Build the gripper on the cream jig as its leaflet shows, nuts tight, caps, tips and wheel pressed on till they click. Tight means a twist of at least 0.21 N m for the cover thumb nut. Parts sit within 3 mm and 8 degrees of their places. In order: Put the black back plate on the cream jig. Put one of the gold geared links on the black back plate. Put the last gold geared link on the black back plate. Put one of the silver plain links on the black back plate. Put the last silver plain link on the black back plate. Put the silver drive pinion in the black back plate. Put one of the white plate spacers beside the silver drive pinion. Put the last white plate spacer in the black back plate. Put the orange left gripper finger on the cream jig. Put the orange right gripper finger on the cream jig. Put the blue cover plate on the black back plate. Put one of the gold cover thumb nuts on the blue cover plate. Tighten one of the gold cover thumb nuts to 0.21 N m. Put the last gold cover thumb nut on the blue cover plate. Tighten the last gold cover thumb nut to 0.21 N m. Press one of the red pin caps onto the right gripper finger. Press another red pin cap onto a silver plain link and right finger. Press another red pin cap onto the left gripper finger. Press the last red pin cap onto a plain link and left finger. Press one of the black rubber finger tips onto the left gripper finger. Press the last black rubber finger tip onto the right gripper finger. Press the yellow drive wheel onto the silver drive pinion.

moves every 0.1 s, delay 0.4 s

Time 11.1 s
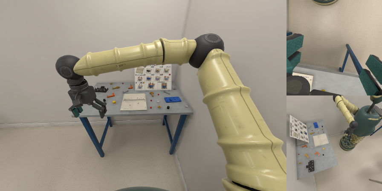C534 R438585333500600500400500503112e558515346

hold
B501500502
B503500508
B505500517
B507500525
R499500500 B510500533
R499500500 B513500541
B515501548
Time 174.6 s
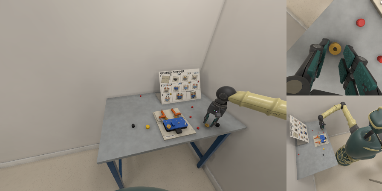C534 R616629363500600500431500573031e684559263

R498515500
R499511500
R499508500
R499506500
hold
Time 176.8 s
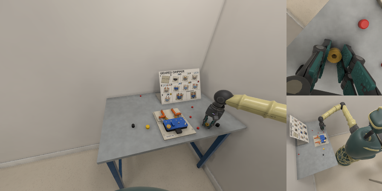C534 R615635363499600500430500572024e683560265

R456482496500461500500
R456484496500460500500
R456488496499461501500
R460496497499465501500
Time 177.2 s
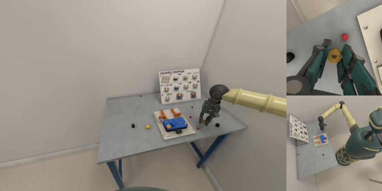C534 R603625362500600500408500539024e681556269

R465505497500470501500
R475508498500478501500e491499518
R484506499500485500500e495501512
R492503500
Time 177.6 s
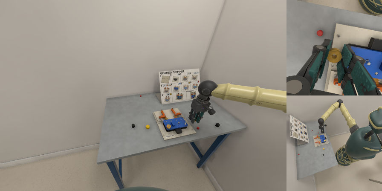C534 R584619360500600500402500482024e675547281

R497501499500498500500
hold
hold
R500501500
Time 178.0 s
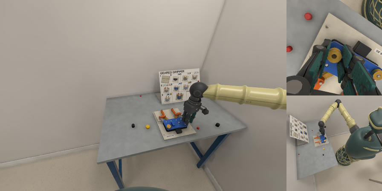C534 R574622359500600500412500453024e671545289

R501503500
R500505500
R500506500
R499508500
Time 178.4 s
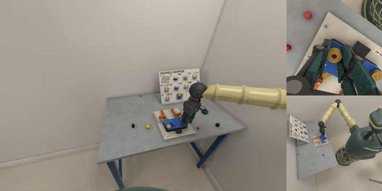C534 R574622359500600500412500452024e671545290

R499508500
R500505500
hold
hold
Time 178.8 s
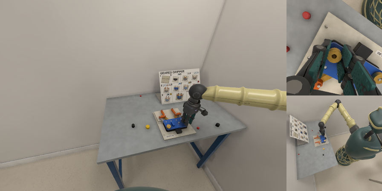C534 R574625359500600500412500452024e671545290

R500500500500521500500
R500500500500542500500
R500500500500550500500
R500500500500550500500e500497499
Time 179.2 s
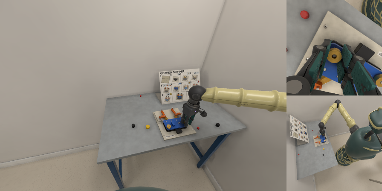C534 R574627359500600500412500452024e671546290

R500500500500550500500
R500500500500550500500
R500500500501549500500
R500500500501549500500e500499499
